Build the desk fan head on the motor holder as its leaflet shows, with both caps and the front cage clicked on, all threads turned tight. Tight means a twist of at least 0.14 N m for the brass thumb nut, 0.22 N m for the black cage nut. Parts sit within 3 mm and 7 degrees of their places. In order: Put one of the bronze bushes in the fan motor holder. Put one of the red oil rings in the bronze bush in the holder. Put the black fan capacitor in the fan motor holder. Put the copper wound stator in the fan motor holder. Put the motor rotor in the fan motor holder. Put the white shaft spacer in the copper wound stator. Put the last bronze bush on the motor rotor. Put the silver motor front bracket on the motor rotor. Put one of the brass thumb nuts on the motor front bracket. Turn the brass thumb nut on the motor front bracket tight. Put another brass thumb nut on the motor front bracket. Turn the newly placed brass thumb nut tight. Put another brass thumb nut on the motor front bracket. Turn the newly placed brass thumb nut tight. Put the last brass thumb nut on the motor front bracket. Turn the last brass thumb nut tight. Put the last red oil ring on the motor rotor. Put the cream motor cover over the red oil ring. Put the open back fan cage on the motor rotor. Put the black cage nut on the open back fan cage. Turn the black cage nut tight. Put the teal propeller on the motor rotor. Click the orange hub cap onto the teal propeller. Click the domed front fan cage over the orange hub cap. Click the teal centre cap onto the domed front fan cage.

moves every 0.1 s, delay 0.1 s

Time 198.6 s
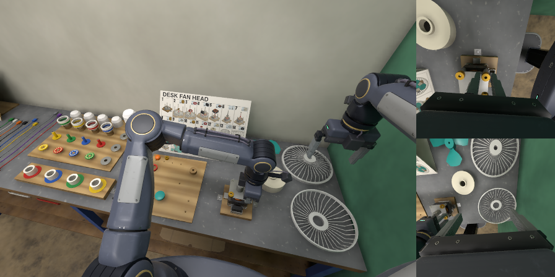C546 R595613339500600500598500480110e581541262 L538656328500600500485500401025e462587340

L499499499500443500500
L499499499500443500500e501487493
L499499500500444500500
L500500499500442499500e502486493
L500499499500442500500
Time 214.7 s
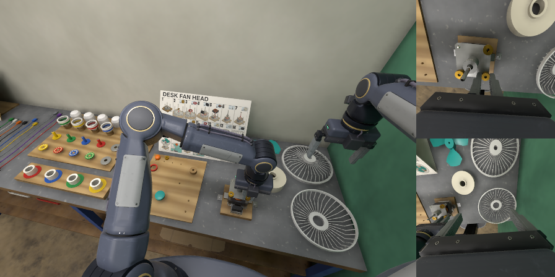C546 R595613339500600500598500480110e581541263 L538656328500600500595500470018e463576334

L500500500500553500500e497516509
L500500500500553500500
L500500500500554499500e498516508
L500500500500553499500
L500500499500554499500e498516507
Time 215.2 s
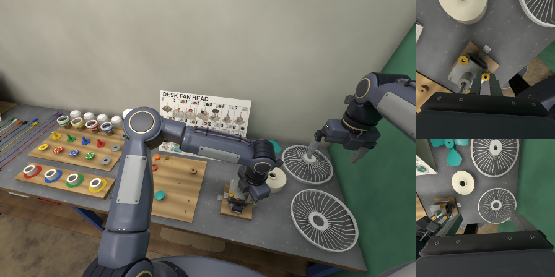C546 R595613339500600500598500480110e581541263 L538656328500600500530500405018e462583338

L500500499500553500500
L500500499500553500500e500516507
L500500499500554500500
L500500499500553500500e500514505
L500500499500554500500
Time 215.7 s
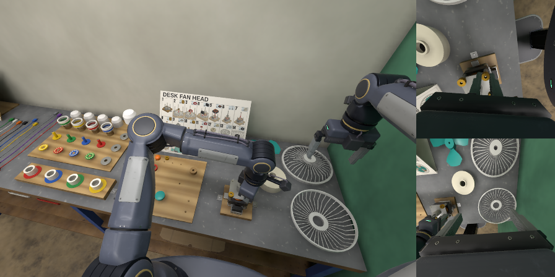C546 R595614339500600500598500480110e581541262 L538657328500600500438500422018e462590341

L500500499500553500500e501513504
L500500499500553500500
L500500499500553500500e500513504
L500500499500553500500
L500500499500552500500e502512503
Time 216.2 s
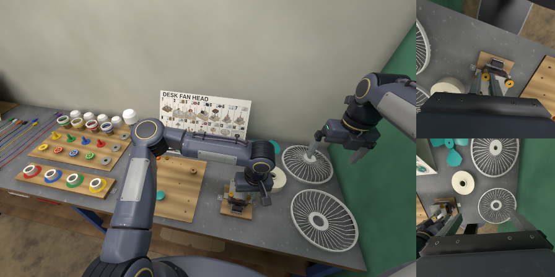C546 R595613339500600500598500480110e581541262 L538656328500600500400500507018e461596343

L500500499500549500500
L499500499500531500500
L499500499500513500500
hold
hold
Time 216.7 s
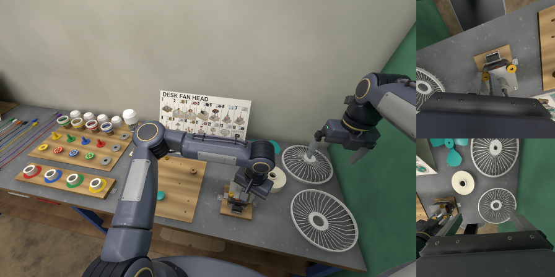C546 R595613339500600500598500480110e581541262 L538656328500600500419500559018e462600344

L499500499500523500500e501509502
L499500499500541500500
L499500499500532500500
hold
L499500499500504500500
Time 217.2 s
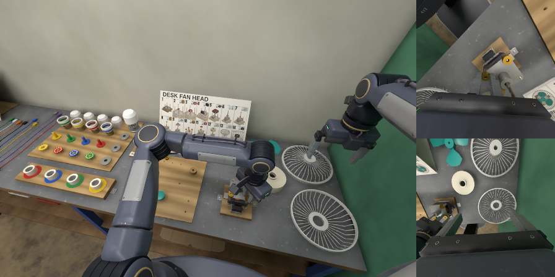C546 R595613339500600500598500480110e581541262 L538657328500600500447500585018e462602345

hold
hold
L499500499500501500510
L499500499500501500507
hold
hold
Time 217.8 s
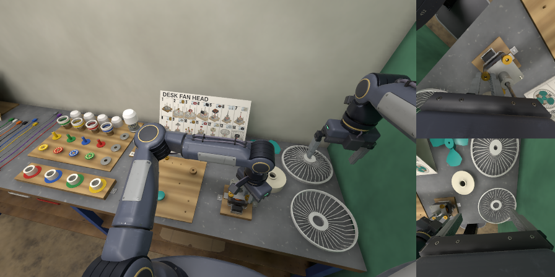C546 R595613339500600500598500480110e581541262 L538657328500600500448500585026e462602345

L500499499500497500500
L500499499500479500500e500499500
L499499499500459500500
L499499500500449500500e499492498
L500499499500447500500
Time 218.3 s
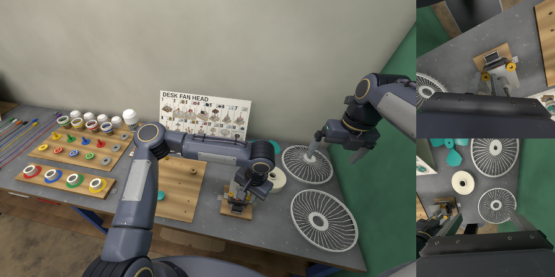C546 R595614339500600500598500480110e581541262 L538657328500600500419500559025e462601344

L500500499500446500500e500492498
L499499499500446500500
L499499499500446500500e500490497
L499499499500450500500
L499500499500468500500
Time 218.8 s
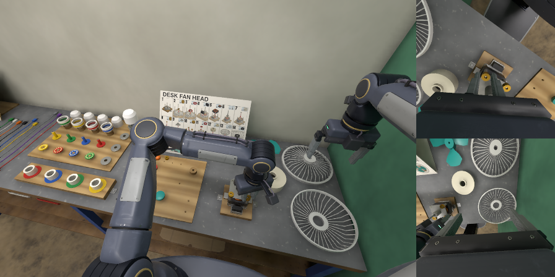C546 R595613339500600500598500480110e581541262 L538656328500600500406500466025e461595343

L499499500500488500500
L499499500500498500500
L499499499500500500475
Le500503501
hold
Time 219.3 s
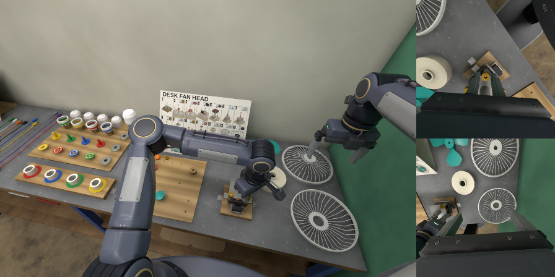C546 R595613339500600500598500480110e581541262 L538656328500600500415500448025e461593342

hold
hold
hold
L500500500500504500500
L500500500500522500500
L500500499501539500500e500509503
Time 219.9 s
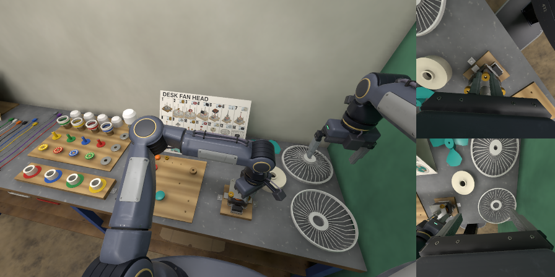C546 R595613339500600500598500480110e581541262 L538656328500600500414500449018e461594342

L500500499501532499500
L500500500500513500500
hold
hold
L500500499500521500500
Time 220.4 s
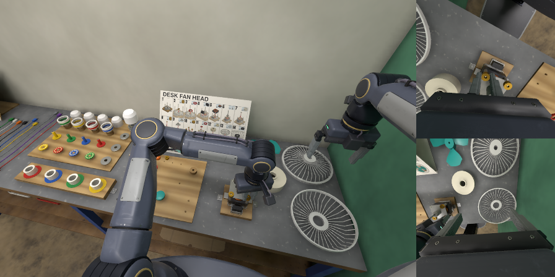C546 R595613339500600500598500480110e581541263 L538656328500600500401500486019e462596343

L500500499500540499500e500511503
L500500499500530499500
L500500500501513499500
L500499499501504500500
hold
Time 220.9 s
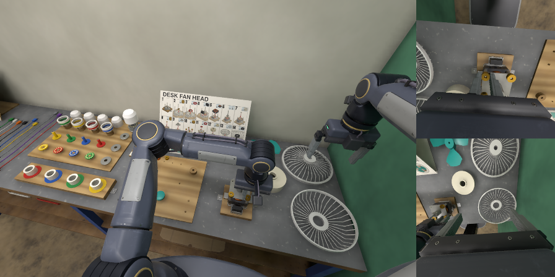C546 R595613339500600500598500480110e581541262 L538657328500600500403500523018e462599344

L500500499500505500500
L500500499500523500500
L500500499500539500500e501509502
L499499499500531500500
hold
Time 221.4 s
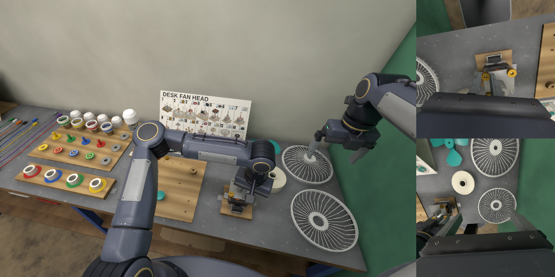C546 R595613339500600500598500480110e581541262 L538656328500600500414500550019e462600344

L499499499500503500500
hold
hold
L500499499500500500510
L500499499500500500506
hold
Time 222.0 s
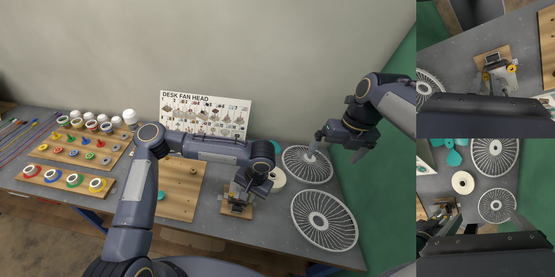C546 R595613339500600500598500480110e581541262 L538656328500600500420500560019e462601344

hold
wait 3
L499500499
hold
hold
hold
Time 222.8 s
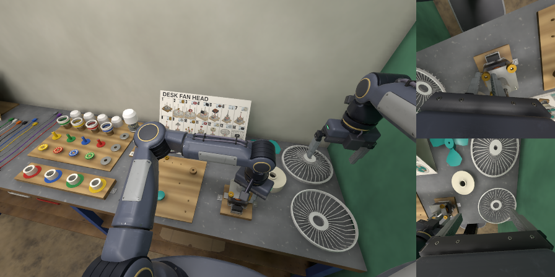C546 R595613339500600500598500480110e581541262 L538656328500600500420500560025e462601344

L499499500500477500500
L499499500500454500500e499491498
L499499499500445500500e499492498
L499499498501443500500
L499500499501444500500e499489497
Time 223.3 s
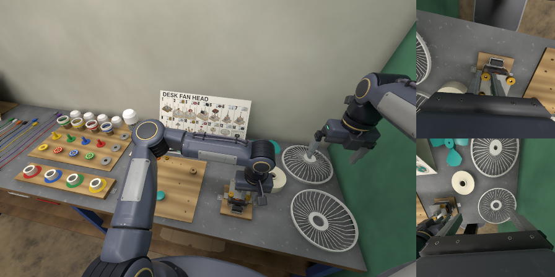C546 R595613339500600500598500480110e581541262 L538656328500600500400500501025e462598344

L500499499500442499500
L499500499500442500500e499490497
L499497499500446500500
L499486499500464500500
L500472500500481500500e498484494
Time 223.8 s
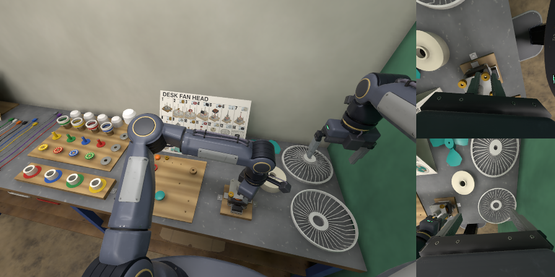C546 R595613339500600500598500480110e581541262 L538656328500600500445500416025e461591341

L500461499500488500500e498483493
L498458499500489500500e497481492
L495462502500490500500
L490471506500491500509
L478481515500490500500
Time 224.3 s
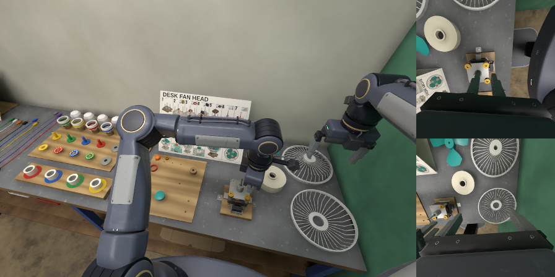C546 R595614339500600500598500480110e581541263 L537637329500600500465500406025e460581337

L465486525500487500500e465494495
L456491530500485500500e458497494
L455494531500485500500e458498492
L455496531500486500500e461498490
L455498531500486500500e464499489
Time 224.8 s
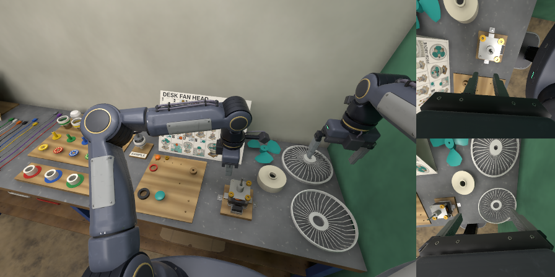C546 R595613339500600500598500480110e581541262 L518631343501600500490500401034e442577333

L455498532500485501500e467500488
L455499532500485501500e471500488
L455499532500485500500e473501488
L456500531500485500500e476502489
L455502532501485501500e479503490
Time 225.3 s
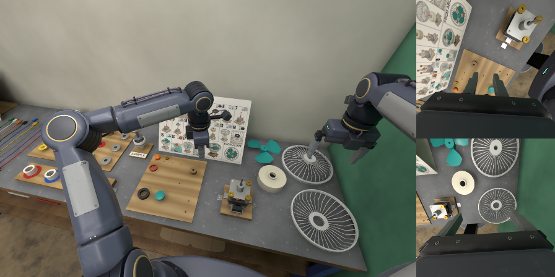C546 R595613339500600500598500480110e581541262 L494631360501600500517499402034e424577327

L456505531501486501500e482504492
L455509531500485500500e483507494
L457512530500485500500e486509497
L459518529500485501500e488512499
L461525528501485501500e490514501
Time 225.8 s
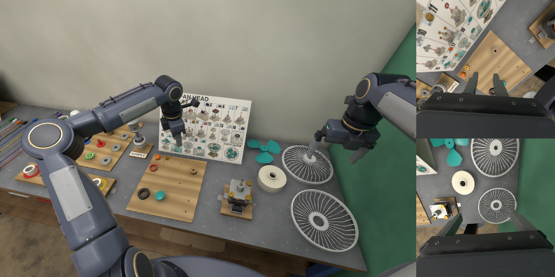C546 R595613339500600500598500480110e582541262 L470635377500600500544499410034e415580323

L466532525501485500500e491518504
L470538521501485500500e491521505
L477545516500486500500
L484549511500486500500
L491545506501487500500
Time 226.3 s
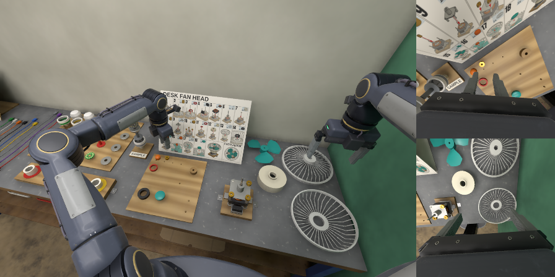C546 R595613339500600500598500480110e582541262 L454656389500600499566499425034e410590324

L496538502501490500500e497519505
L499524500501494500500e498515504
L500513499
L500504499
hold
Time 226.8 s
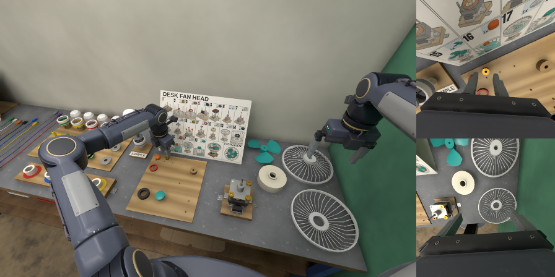C546 R595613339500600500598500480110e582541262 L452670390500600500575500434034e408597326

hold
hold
hold
L501499499
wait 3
L501509498
L500518498
L500519499
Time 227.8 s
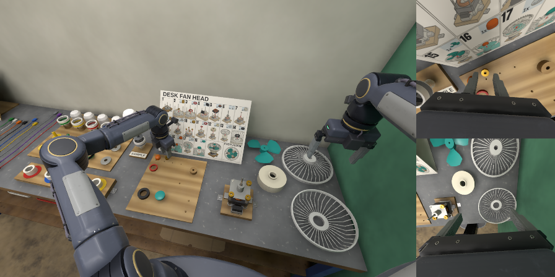C546 R595613339500600500598500480110e582541262 L453673390500600500575500434034e408598327

L500512500
L500505499
L500501499
hold
L500499499500500500466
hold
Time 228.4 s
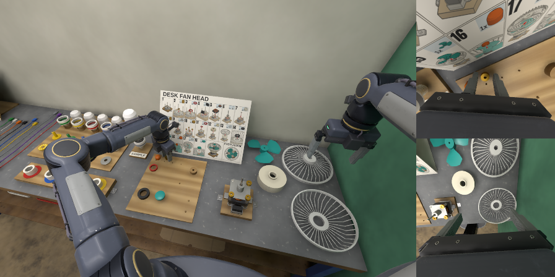C546 R595613339500600500598500480110e582541262 L453678390500600500575500434034e408601327

hold
hold
hold
hold
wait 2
L500486499
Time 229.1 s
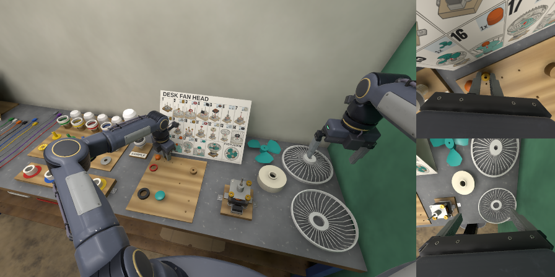C546 R595613339500600500598500480110e582541262 L453678390500600500575500434019e408601327

L501473499500498500500e501489498
L502465499500492501500e503484497
L503465497500485500500e504483497
L506465495500482500500e505481496
L509465493500482500500e506481497
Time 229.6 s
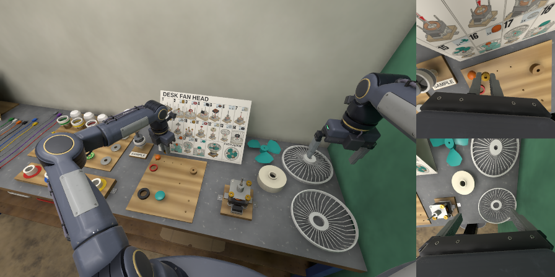C546 R595613339500600500598500480110e582541262 L453663389500600500584500446019e409594326

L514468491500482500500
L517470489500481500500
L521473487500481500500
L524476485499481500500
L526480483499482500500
